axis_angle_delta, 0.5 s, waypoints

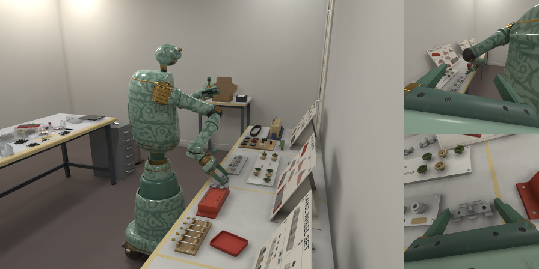R 362 -464 816, 71 -24 -66, -32 -95 0, 101. L 361 107 1157, -10 -99 -7, -96 11 -25, 110. Base. Camera 109 -1854 1469, 10 95 -28, 99 -10 -1

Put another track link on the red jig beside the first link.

right position: 0.0 0.0 0.0; rotation: 0.86 -0.46 -0.23 0.2; gripper: 7.4
left position: 0.0 0.0 0.0
